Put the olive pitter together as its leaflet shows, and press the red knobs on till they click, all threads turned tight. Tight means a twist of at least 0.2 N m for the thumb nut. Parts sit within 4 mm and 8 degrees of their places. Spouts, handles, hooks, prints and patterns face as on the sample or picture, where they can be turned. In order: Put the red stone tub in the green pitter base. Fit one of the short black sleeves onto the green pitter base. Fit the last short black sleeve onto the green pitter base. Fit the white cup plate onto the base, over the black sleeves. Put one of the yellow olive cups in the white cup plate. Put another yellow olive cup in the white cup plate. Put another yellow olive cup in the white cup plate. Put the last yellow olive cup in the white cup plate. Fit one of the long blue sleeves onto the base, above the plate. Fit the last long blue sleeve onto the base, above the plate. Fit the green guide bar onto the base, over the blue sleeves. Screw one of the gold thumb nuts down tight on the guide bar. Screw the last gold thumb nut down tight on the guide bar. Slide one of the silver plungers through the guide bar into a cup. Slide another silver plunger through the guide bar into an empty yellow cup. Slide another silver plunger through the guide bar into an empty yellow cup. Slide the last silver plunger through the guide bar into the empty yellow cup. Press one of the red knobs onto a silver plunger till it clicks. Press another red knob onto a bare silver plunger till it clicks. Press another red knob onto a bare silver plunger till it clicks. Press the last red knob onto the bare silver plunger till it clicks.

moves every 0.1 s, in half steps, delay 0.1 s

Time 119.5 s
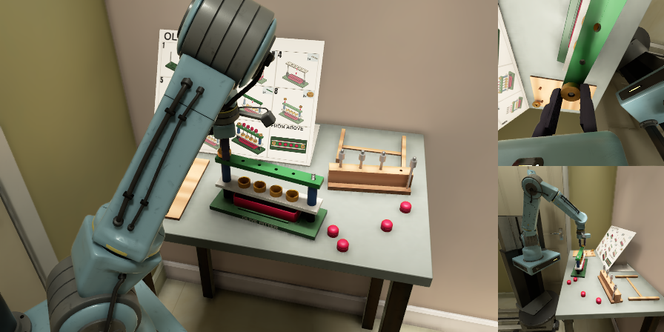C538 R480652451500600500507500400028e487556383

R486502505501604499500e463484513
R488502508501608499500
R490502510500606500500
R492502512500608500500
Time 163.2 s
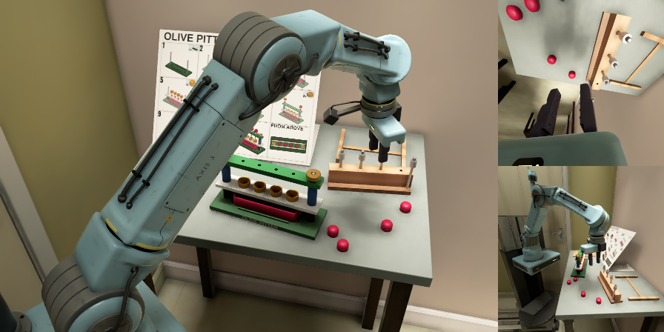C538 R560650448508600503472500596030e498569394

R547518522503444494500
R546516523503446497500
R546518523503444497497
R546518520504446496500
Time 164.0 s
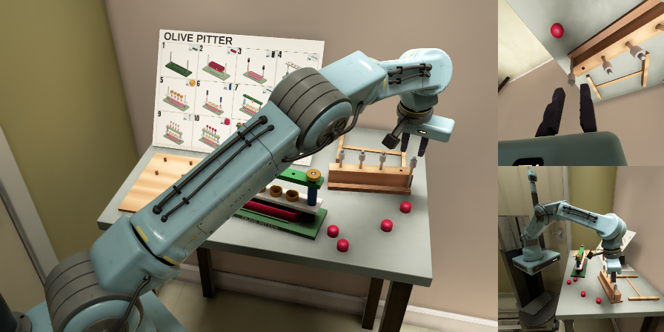C538 R580657458506599514410499543025e516594397

R514506506501484499497
R507504504501492499500
hold
hold
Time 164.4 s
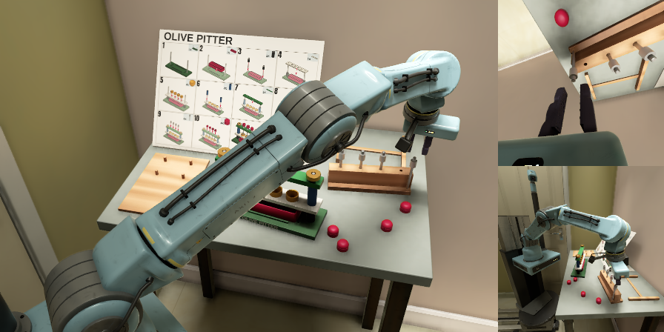C538 R582658458505599515406499535022e518597398

hold
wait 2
R499512499
R500526497499500501500
R501532499
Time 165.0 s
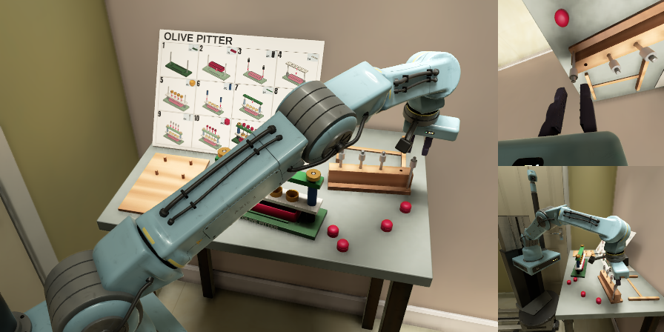C538 R582659458505599515406499535022e518597397

R503530500
R501524499
R503520497
R501512499
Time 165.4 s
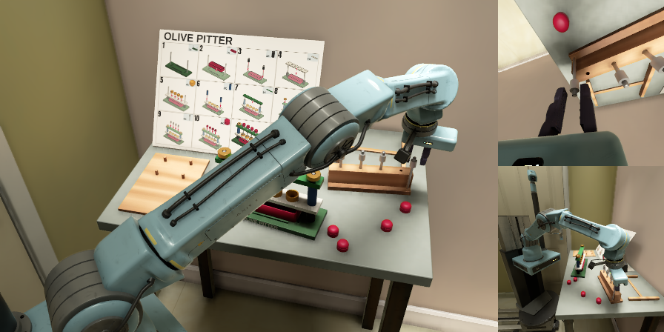C538 R582665458504599515406499535022e519600398

hold
hold
R500500500500500500488
hold
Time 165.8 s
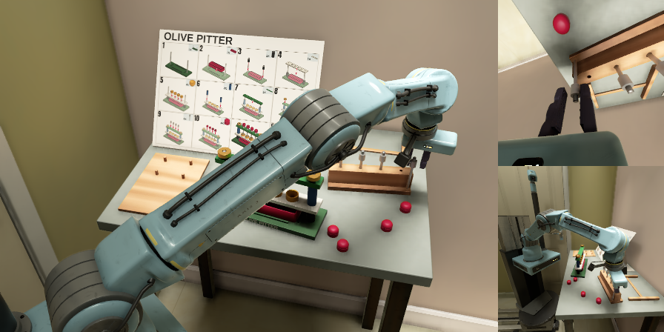C538 R582667458504599515406499535022e519600398

hold
hold
hold
R500500500500500500496
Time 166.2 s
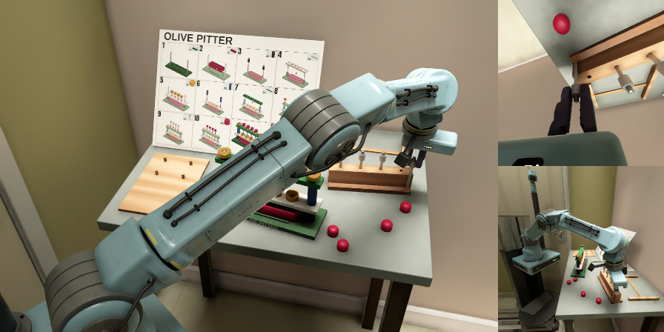C538 R582667458504599515406499535013e519600398

hold
hold
R499484501
R499464501
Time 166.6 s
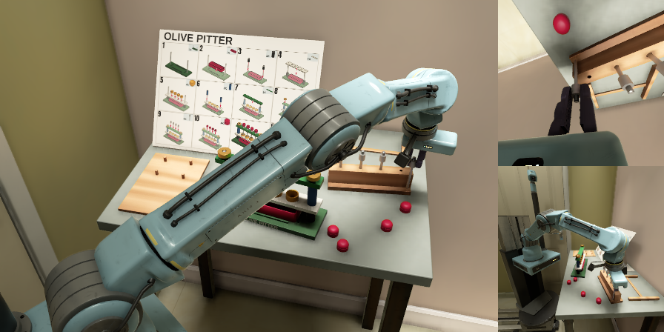C538 R582667458504599515406499535013e519600398

R500442500
R497432500500498500500
R476432498500488500500
R452446495501478499500e480436470
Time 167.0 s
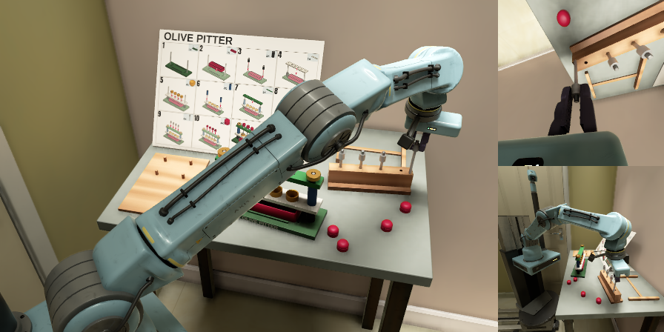C538 R582654458504599515406499534013e517597398

R430454492501468499500
R413454491501460499500
R401456491503456500500
R401462491501456501500
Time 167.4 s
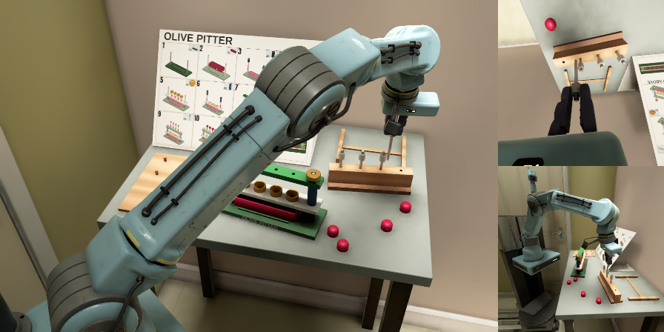C538 R565643456501599517400500508013e511580390

R401470488501454501500
R394476489503452500500
R396482488503454500500
R394486489501452501500
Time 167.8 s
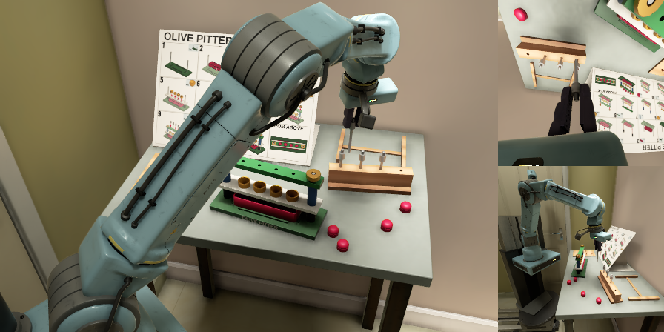C538 R539637454494598518405500469013e499563379

R393490491501450501500
R394490489501452501500e468468472
R394490489501452501500
R396490488501452501500
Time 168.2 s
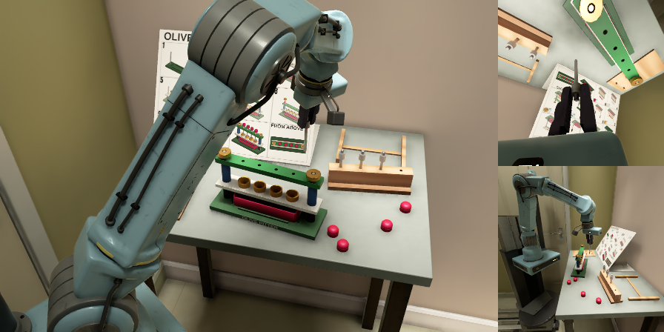C538 R519634452488598516420500439013e493557375

R397492489501454501500
R404494488501456501500
R420498490500462503500
R438502492500472503500
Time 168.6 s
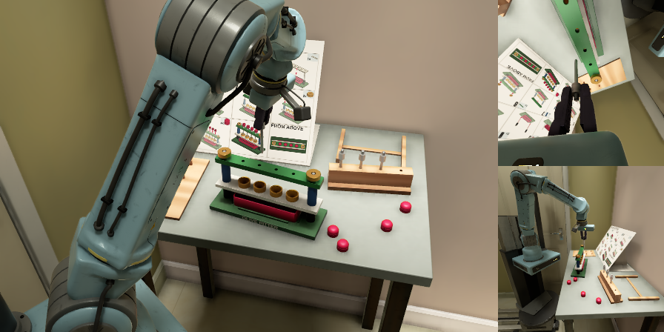C538 R497633449482598512446500416013e485551371

R461508496501482501500
R477512496501490501500
R492508500
hold
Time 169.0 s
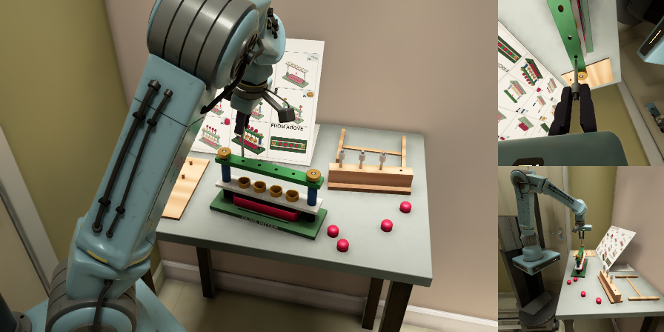C538 R489635448480597510457500410013e483550371

hold
hold
R500504500
R500508500
R500510500499502499500
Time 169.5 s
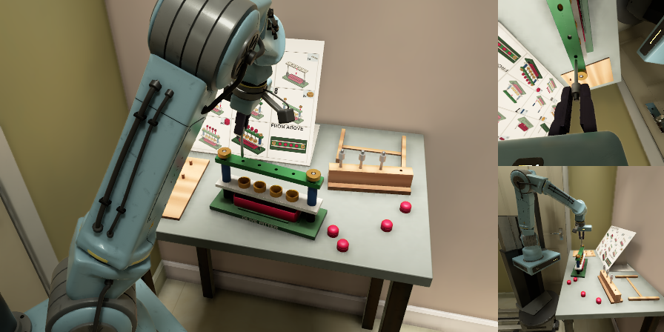C538 R489635449480597510457500410013e483550371

R500510500500502497500
R500512500
R500512500
R500510500
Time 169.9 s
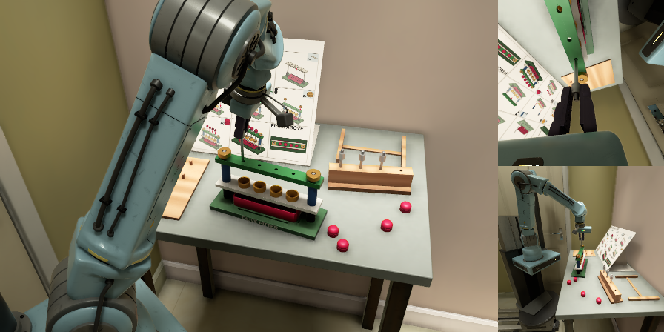C538 R489637449481598510456501410013e483551371

hold
hold
R500516500
R500536500
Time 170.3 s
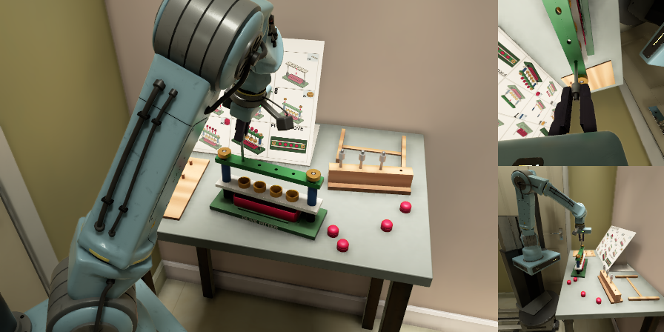C538 R489639449481598510456501410013e484551372

R501552501
R500556500500502500500
R500546500
R500530500500500500510
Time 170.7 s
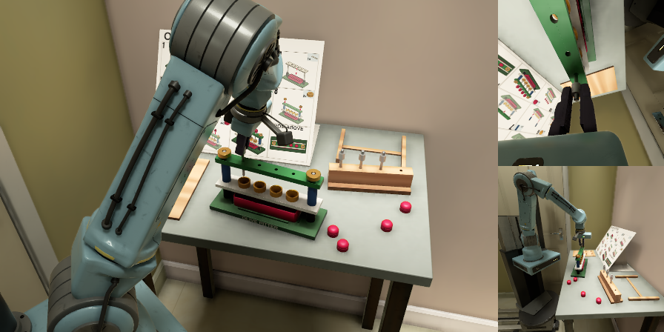C538 R488649449481598510456500410013e488554375

R500512500500500500508
hold
R500500500
hold
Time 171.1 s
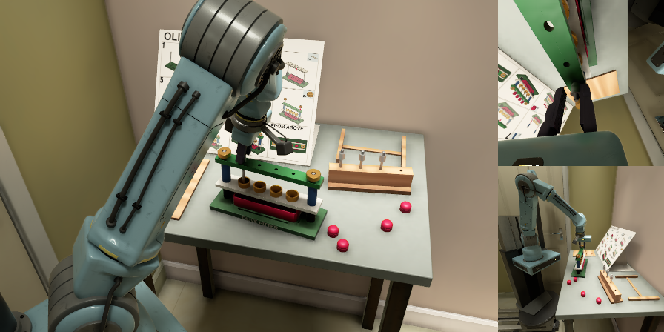C538 R488653449481598510455500411023e490556377

hold
hold
hold
R499498499
R497496497
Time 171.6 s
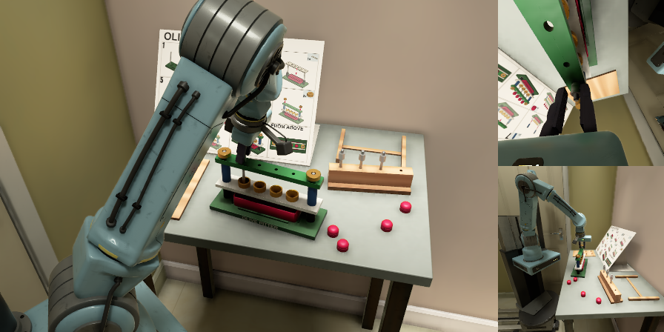C538 R488653449481598510455500411021e490556377

R499482499
R501464499
R510452502500500497500
R525452507497500494500
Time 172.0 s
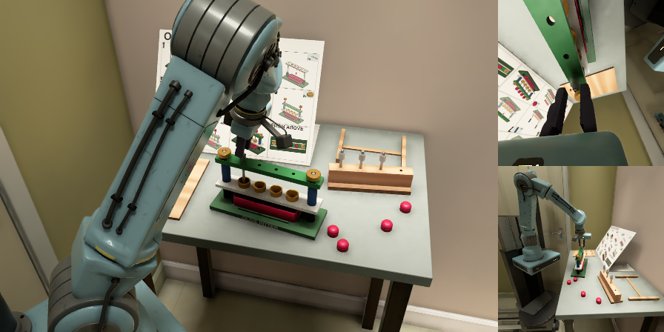C538 R489647448481598510455500411021e488554375

R553470516493498490500
R583494524491498484500
R598512529489500480500
R605522531488500476500
